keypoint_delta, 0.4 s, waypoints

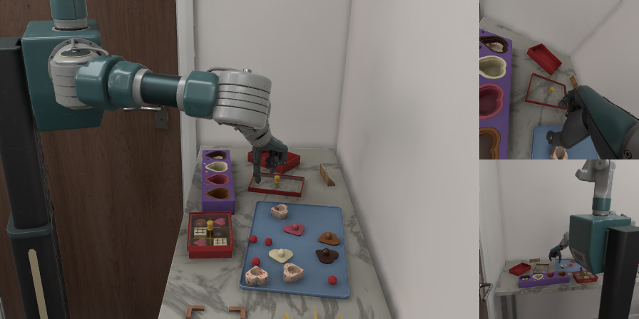R 79 625 1266, 1 100 -1, 57 0 82, 36, tips 15 12 124, 15 82 125, 6 43 74, -10 40 66, -21 39 59. Base. Camera 716, 1 42 91, 100 -1 0

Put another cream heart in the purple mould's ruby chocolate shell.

R540520436496499496503499502i500500500m500500499l500500500 B500500500
